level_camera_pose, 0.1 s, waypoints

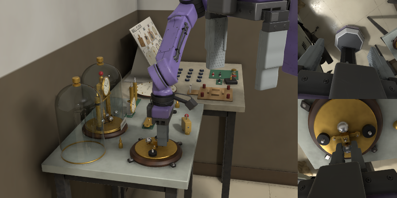R 34 501 911, 0 100 0, 22 0 98, 18. L 121 136 446, 0 100 0, -44 0 90, 94. Base. Camera 551, -1 37 93, 100 2 0
R509625478500600500522500598018 L530534362500600500456500590094 B500500500

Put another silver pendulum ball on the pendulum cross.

R509625478501600501523499597028 L530534361
